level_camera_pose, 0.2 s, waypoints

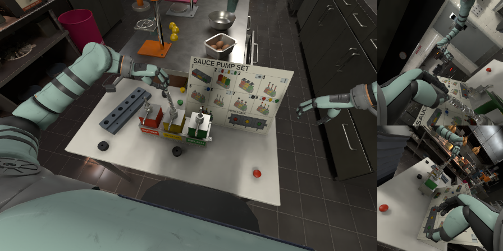R 394 417 287, 0 100 0, -88 0 48, 44, tips 12 11 105, 18 67 106, 3 67 106. L -87 383 400, 49 87 3, -87 49 1, 0, tips 13 -33 104, 21 -43 105, 5 -44 105. Base. Head 14 57. Camera 704, 0 85 53, 100 0 0
R599604322500600500412500548044t500500500i500500500m500500500 L478596350549587503413549501000t500500500i500500500m500500500 B500500500 E500500

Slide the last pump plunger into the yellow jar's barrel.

L481596350542591505409542501000t501494498i499504499m500503498 E499500
